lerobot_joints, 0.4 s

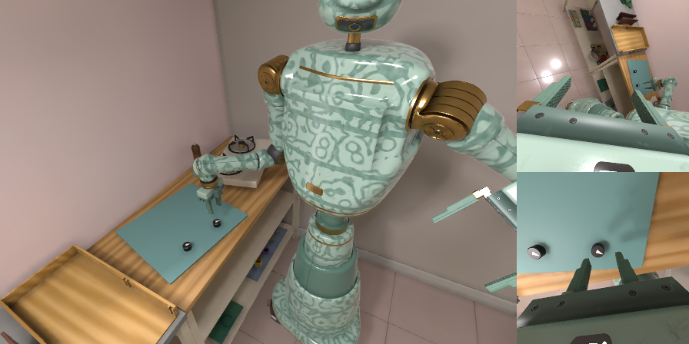R joints -7 1 26 108 49 -125 -85, 272 -384 99, 0 0 -100, -97 -26 1, 45. L joints -35 45 68 140 -108 106 -27, 260 369 463, 53 -52 -67, -31 -85 41, 110. Torso joints 488. Base. Camera 686 335 842, -56 -59 -58, -70 71 -6
{"right_j1.pos": -6.8, "right_j2.pos": 1.3, "right_j3.pos": 25.7, "right_j4.pos": 107.9, "right_j5.pos": 48.8, "right_j6.pos": -125.4, "right_j7.pos": -85.5, "right_grip.pos": 41, "left_j1.pos": -34.8, "left_j2.pos": 45.1, "left_j3.pos": 67.8, "left_j4.pos": 139.6, "left_j5.pos": -107.9, "left_j6.pos": 105.9, "left_j7.pos": -26.9, "left_grip.pos": 100, "t1.pos": 488.5, "forward.pos": 0.0, "left.pos": 0.0, "turn_left.pos": 0.0}

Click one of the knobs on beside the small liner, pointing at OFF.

{"right_j1.pos": -6.8, "right_j2.pos": 4.0, "right_j3.pos": 20.5, "right_j4.pos": 98.2, "right_j5.pos": 42.9, "right_j6.pos": -111.5, "right_j7.pos": -88.4, "right_grip.pos": 41, "left_j1.pos": -34.8, "left_j2.pos": 45.2, "left_j3.pos": 67.8, "left_j4.pos": 139.5, "left_j5.pos": -107.9, "left_j6.pos": 105.9, "left_j7.pos": -26.9, "left_grip.pos": 100, "t1.pos": 488.4, "forward.pos": 0.0, "left.pos": 0.0, "turn_left.pos": 0.0}
